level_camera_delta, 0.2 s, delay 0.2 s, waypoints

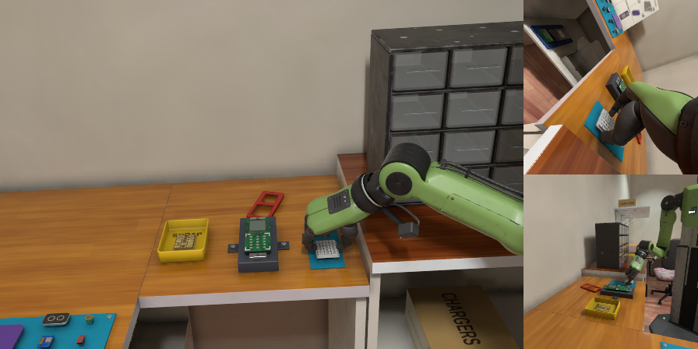R 84 536 786, -2 89 46, -100 -2 -1, 19, tips 15 22 125, 15 70 125, 6 43 74, -10 40 66. Base. Camera 560, -3 44 90, 100 6 0

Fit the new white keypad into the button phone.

R500493500501500500485t501504499i501494499m500500497r500500497 B500500500
